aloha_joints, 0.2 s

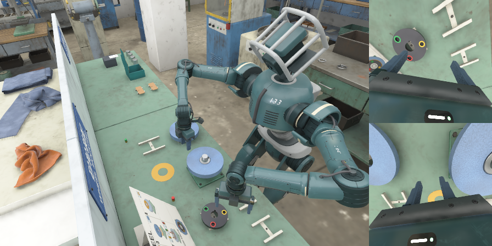R joints 103 40 -110 106 -84 76 -121, 442 -158 98, 1 0 -100, -9 100 0, 44. L joints 107 51 -114 108 -84 77 -79, 442 238 102, 0 0 -100, -73 68 0, 110. Torso joints 370. Base. Camera 771 587 912, -31 -71 -63, -89 45 -6
[1.864, 0.898, -1.993, 1.883, -1.458, 1.338, -1.382, 1.00, 1.795, 0.693, -1.916, 1.857, -1.466, 1.328, -2.107, 0.40, 0.370, 0.000, 0.000, 0.000]

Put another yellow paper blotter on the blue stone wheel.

[1.840, 0.858, -1.987, 1.823, -1.454, 1.328, -1.402, 1.00, 1.782, 0.677, -1.914, 1.808, -1.464, 1.326, -2.122, 0.40, 0.370, 0.000, 0.000, 0.000]
